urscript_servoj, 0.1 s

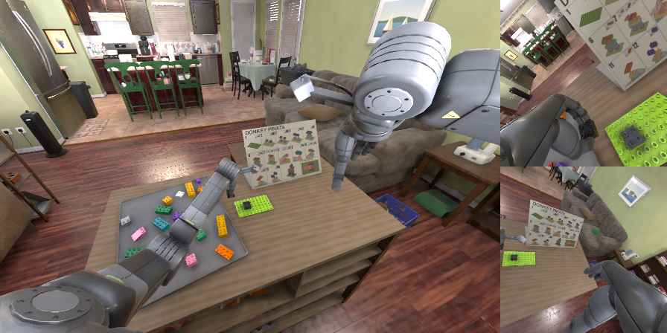R joints 114 18 -83 102 -101 96 -97, 437 7 427, 0 0 -100, 100 0 0, 96, tips 15 -12 123, 21 106 124, 4 106 125, -13 107 122, -28 104 102. L joints 35 22 -11 79 -1 -84 45, 579 378 85, 0 0 -100, -75 -67 0, 27, tips 15 -24 124, 24 -65 126, 6 -66 125, -10 -42 56, -22 -42 51. Torso joints 373. Base. Camera 73 39 661, 73 35 -59, 43 -90 0
servoj([1.9961, 0.3142, -1.4445, 1.7777, -1.7669, 1.6696, -1.7007]) # right
rq_move(0) # right
set_thumb([0.015, -0.012, 0.123]) # right
set_index([0.021, 0.106, 0.124]) # right
set_middle([0.004, 0.106, 0.125]) # right
set_ring([-0.013, 0.107, 0.122]) # right
set_little([-0.028, 0.104, 0.102]) # right
servoj([0.6031, 0.3808, -0.1900, 1.3820, -0.0174, -1.4648, 0.7781]) # left
rq_move(185) # left
set_thumb([0.015, -0.024, 0.124]) # left
set_index([0.024, -0.065, 0.126]) # left
set_middle([0.006, -0.066, 0.125]) # left
set_ring([-0.010, -0.042, 0.056]) # left
set_little([-0.022, -0.042, 0.051]) # left
set_torso([0.373])
set_base([0.000, 0.000, 0.0000])

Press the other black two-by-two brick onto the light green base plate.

servoj([1.9965, 0.3132, -1.4442, 1.7772, -1.7665, 1.6698, -1.7004]) # right
servoj([0.6831, 0.2869, -0.2725, 1.2898, -0.0857, -1.4756, 0.8558]) # left
rq_move(224) # left
set_thumb([0.017, -0.041, 0.119]) # left
set_index([0.023, -0.054, 0.123]) # left
set_middle([0.006, -0.059, 0.122]) # left
set_little([-0.021, -0.041, 0.051]) # left
set_base([0.000, 0.000, -0.0001])
